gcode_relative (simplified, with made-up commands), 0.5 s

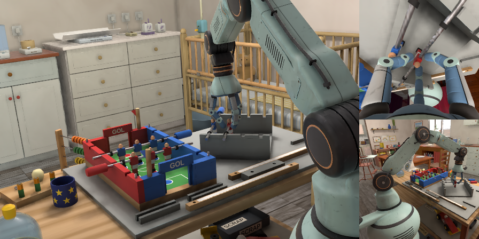R -153 -562 88, -3 14 -99, -76 63 12, 28, tips 0 -22 147, 19 11 146, -19 11 147. Base. Camera 519 505 489, -41 -87 -29, -89 44 -7

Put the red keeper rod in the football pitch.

G91 G1 X0.0 Y0.0 Z0.0 A0.0 B0.0 C0.0 S1.4
M100 (thumb) 0.0 14.3 0.2
M100 (index) -7.3 -4.1 -0.1
M100 (middle) 7.0 -3.9 0.0
